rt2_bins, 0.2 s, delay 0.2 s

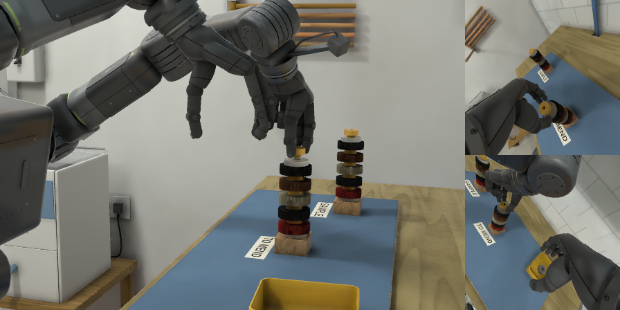R 539 -104 1120, 0 0 -100, 92 40 0, 67, tips 15 5 124, 21 87 125, 4 88 125, -12 88 122, -27 90 109. L 596 117 1063, 0 0 -100, -13 -99 0, 34, tips 15 -22 124, 24 -71 126, 6 -72 126, -10 -40 66, -22 -39 60. Camera 766 -897 1233, -26 95 -18, 96 27 1

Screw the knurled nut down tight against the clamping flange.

0 128 128 128 128 128 128 78 128 128 128 128 128 128 128 128 128 128 128 128 128 128 128 128 127 127 128 128 125 187 128 125 128 127 133 128 128 132 128 128 128 128 128 128 128
